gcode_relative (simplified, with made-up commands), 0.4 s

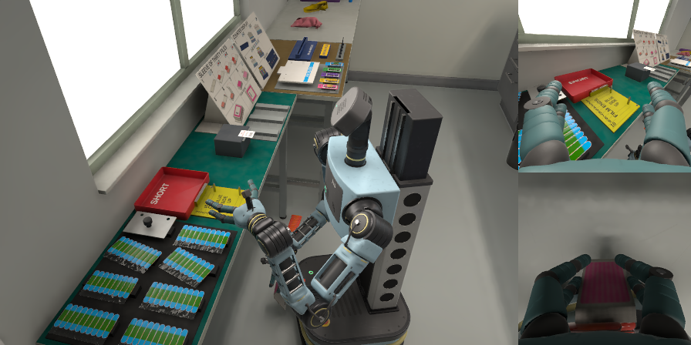R 296 -111 224, 20 -7 -98, -31 -95 0, 31, tips 19 -26 130, 19 21 129, -19 41 131, -19 -42 131. L 451 146 950, 42 -90 -12, -90 -43 7, 112, tips 19 66 131, 19 -66 131, -19 -66 131, -19 66 131. Base. Camera 444 999 1675, -7 -80 -60, -99 11 -3

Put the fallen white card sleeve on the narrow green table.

T1 G91 G1 X11.7 Y-4.0 Z1.2 A0.0 B0.0 C0.0 S30.5
